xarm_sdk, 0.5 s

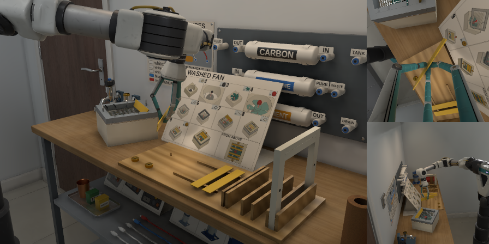R 427 -414 131, -6 20 -98, 21 -96 -21, 0, tips 0 -8 199, 4 3 199, -4 3 199. Base. Camera -600 -951 513, 86 39 -32, 41 -91 -1
arm.set_servo_cartesian([426.7, -414.4, 131.3, -168.1, 1.1, 12.8])
arm.set_gripper_position(0)
arm.move_thumb(0.0, -8.1, 198.6)
arm.move_index(4.2, 2.8, 198.7)
arm.move_middle(-4.2, 2.9, 198.9)
base.move(0.0, 0.0, 0.0)

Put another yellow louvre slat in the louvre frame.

arm.set_servo_cartesian([507.8, -287.9, 167.9, -166.5, 0.8, 31.0])
arm.set_gripper_position(40)
arm.move_thumb(0.0, 4.9, 194.0)
arm.move_index(-10.9, -6.9, 191.7)
arm.move_middle(11.7, -6.9, 191.3)
base.move(0.1, 0.0, 0.0)
